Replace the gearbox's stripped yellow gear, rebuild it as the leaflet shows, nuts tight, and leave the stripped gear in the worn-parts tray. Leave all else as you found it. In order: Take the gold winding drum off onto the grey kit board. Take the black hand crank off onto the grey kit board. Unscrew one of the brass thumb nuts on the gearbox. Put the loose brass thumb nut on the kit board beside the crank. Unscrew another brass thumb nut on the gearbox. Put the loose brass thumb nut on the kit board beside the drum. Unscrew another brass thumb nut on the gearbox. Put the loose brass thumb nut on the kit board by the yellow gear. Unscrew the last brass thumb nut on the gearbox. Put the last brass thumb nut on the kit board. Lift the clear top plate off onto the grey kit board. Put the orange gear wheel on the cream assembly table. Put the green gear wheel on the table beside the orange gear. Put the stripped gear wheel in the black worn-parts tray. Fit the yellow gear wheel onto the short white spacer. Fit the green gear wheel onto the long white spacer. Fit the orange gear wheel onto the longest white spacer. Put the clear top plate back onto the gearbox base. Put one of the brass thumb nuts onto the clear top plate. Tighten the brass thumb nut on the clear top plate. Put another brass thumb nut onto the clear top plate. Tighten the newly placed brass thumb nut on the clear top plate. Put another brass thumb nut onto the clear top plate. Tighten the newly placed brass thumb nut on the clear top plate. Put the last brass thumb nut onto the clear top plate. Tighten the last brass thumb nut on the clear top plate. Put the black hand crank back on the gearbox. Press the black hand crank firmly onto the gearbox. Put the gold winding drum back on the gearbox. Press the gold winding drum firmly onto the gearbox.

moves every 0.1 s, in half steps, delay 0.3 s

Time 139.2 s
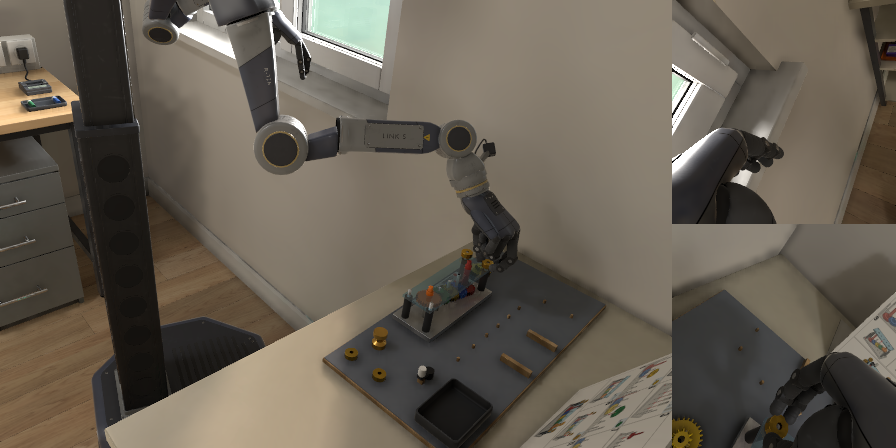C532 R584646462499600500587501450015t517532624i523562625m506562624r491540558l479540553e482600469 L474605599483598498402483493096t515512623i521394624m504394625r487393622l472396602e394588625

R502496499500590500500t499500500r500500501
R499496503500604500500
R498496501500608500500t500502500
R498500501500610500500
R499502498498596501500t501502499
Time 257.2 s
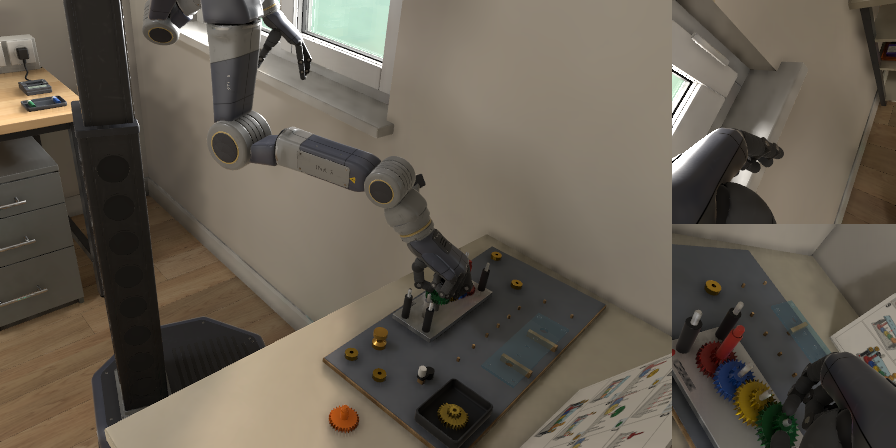C532 R559655444500600500594500466007t518531607i518562608m506545564r490542557l478542552e465606487 L474605599483598499402483493096t515512623i521394624m504394625r487393622l472396602e395588625

Rt499496500i499505500m500499502r500500502l500499501
Rm500499505r500498503l500498503
Rm500499507r500499506l500499502
R500492500m500500506l501497503
R500480500m500500505r500500504l501499505
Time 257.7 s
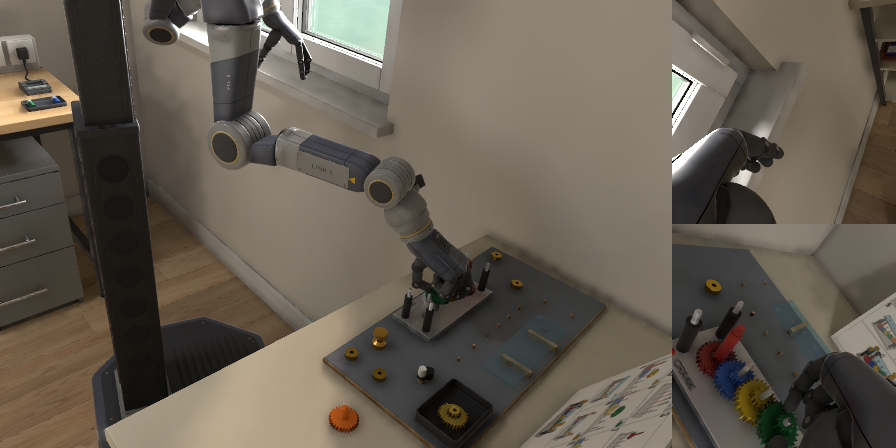C532 R559655444500600500594500466015t517526607i517567608m506544565r490541558l478541552e465606487 L474605599483598499402483493096t515512623i521394624m504394625r487393622l472396602e395588625

R498464501
R497452499r500500502
R497446499m500500501
R497446499r500500501l500500501
R497460499
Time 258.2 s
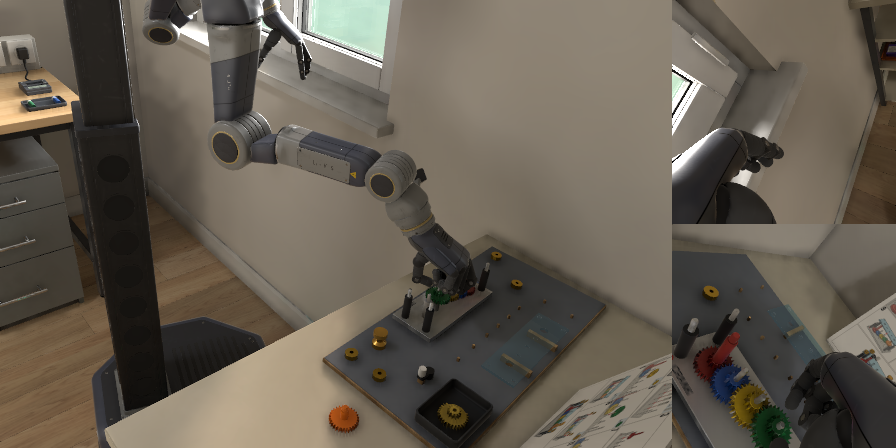C532 R559650444500600500594500466015t517525607i517568608m506543574r490540565l479539559e465606486 L474605599483598499402483493096t515512623i521394624m504394625r487393622l472396602e395588625

R499482498
R500496500
hold
hold
Rt500500501i500501502m500500501
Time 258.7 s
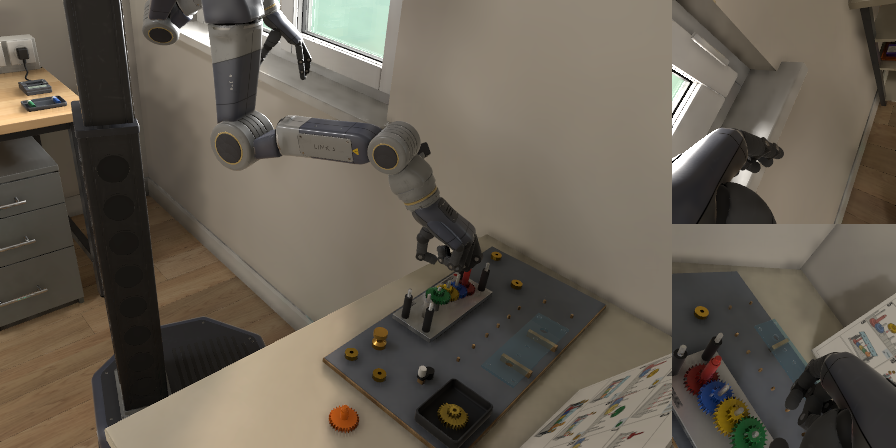C532 R559640444500600500594500466016t517525607i517568608m506543574r490540566l479539560e467605486 L474605599483598499402483493096t515512623i521394624m504394625r487393622l472396602e395588625

Rt501494508i500508510m499501511
Rt502481516i501522516m498514534
Rt501470515i504531513m499537546
Rt499470508i506524506m501558538
Rt498480501i506511501m502543517
R497498499t497491499i504506499m502529503
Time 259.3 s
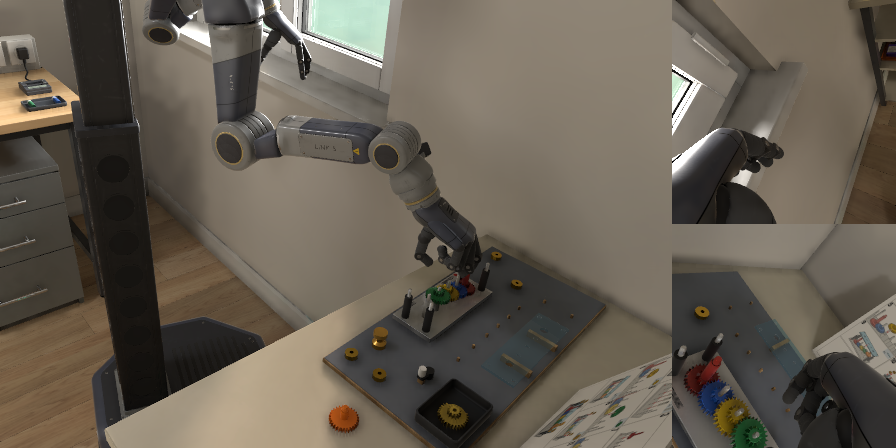C532 R559640444500600500594500466050t518508622i518591625m505555608r490540566l479539560e467605486 L474605599483598499402483493096t515512623i521394624m504394625r487393622l472396602e395588625

hold
hold
hold
R484500480t500505501i500495501m500496499
R470500460t500511501i500488501m500489499
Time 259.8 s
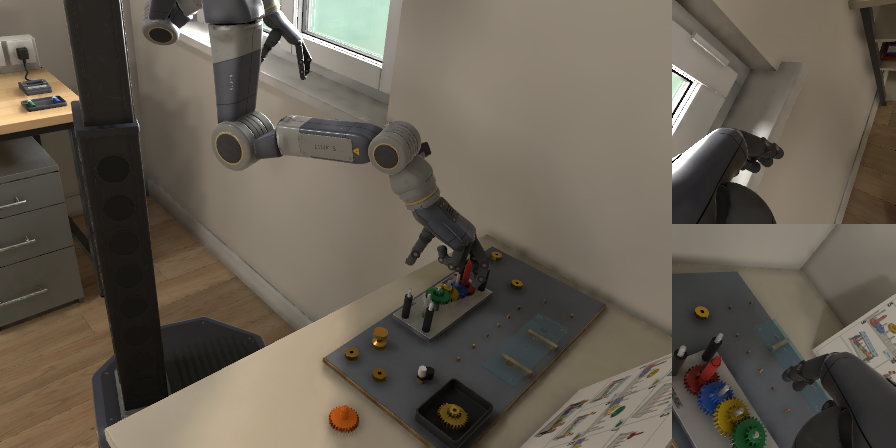C532 R559640444500600500594500466096t515488623i524606624m507605626r490540566l479539560e467605486 L474605599483598499402483493096t515512623i521394624m504394625r487393622l472396602e395588625

R466498453t500514501i500487501m500489500
R465498451500502500500t500513500i500489500m500487500
R465498451t500512500i500489500m500488500
R466500453t500513500i500489500m500488500
R466500453500502500500t500514500i500489500m500488500
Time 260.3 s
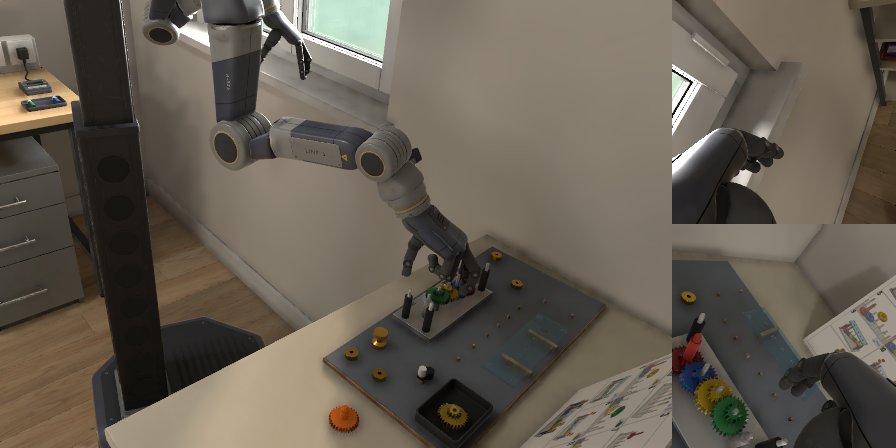C532 R552640435500600500594500465075t515502624i524592626m507593625r490540566l479539560e466605486 L474605599483598499402483493096t515512623i521394624m504394625r487393622l472396602e395588625

R466498453t500512500i500489500m500488500
R466498453500502500500t500510500i500488500m500488500
R466500453t500509500i500487500m500488500
R466500453500502500500t500509500i500488500m500489500
R466498453t500508500i500494500m500495500
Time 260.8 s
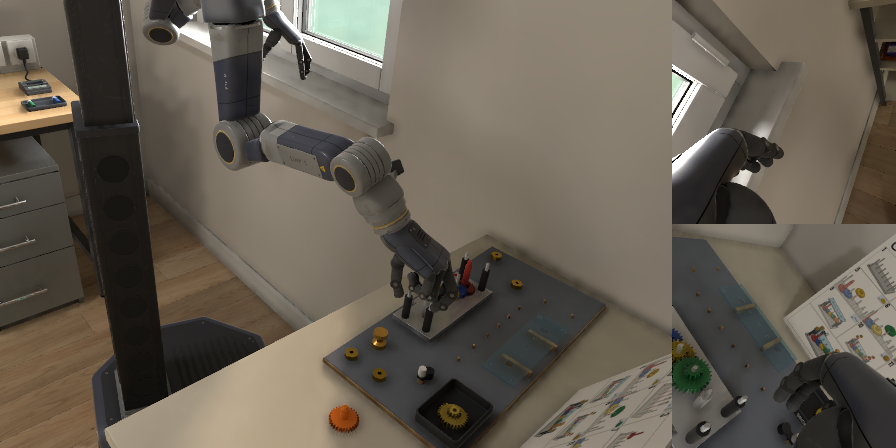C532 R543640422500600500593500464038t515520624i524574626m507574625r490540566l479539560e468605485 L474605599483598499402483493096t515512623i521394624m504394625r487393622l472396602e395588625

R464500454500502500500t500503500i500496500m500496500
R464500454t500499500m500499500
R466498453500502500500t500503499i499496499m500497499r500500499l500500499
R466498453500504500500t500502500i500500499m500499500r500500501l501500500
R466498453t500504499i500499499m500498499r499500500l500500499
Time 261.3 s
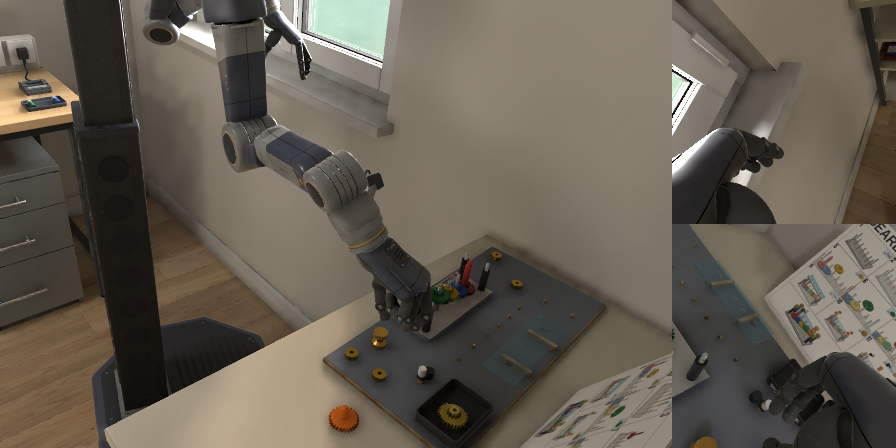C532 R534640409500600500593500462019t515529625i524563626m507563625r490540566l479539560e472605481 L474605599483598499402483493096t515512623i521394624m504394625r487393622l472396602e395588625

R466500453t500506498i500498499m500497499r500500498l500501498
R465500455500502500500t499500500i500501500m500500501r500500501l500500501
R465500455t500498501i500502501m500501501r500500501l500500501
R466508455
R470520458498502501500
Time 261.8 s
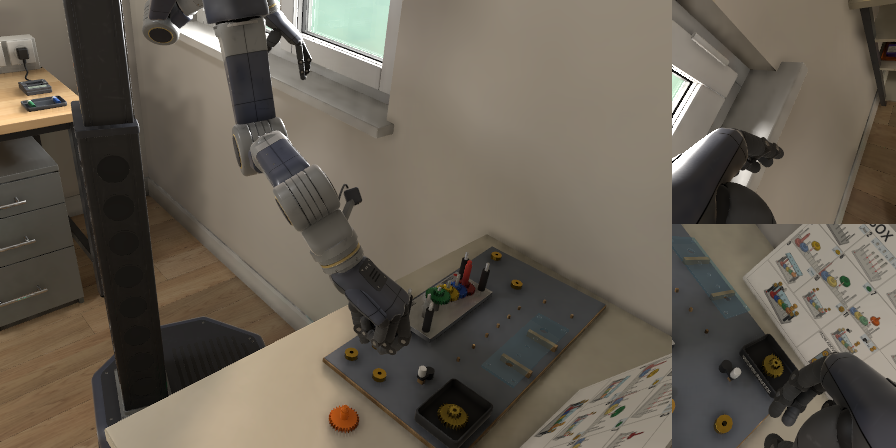C532 R524640396500600500592500460011t515534623i524560624m507560624r490540565l479539558e477603474 L474605599483598499402483493096t515512623i521394624m504394625r487393622l472396602e395588625

R476534468
R482544479500502500500
R490548489
R494546496499502498500
R497532499
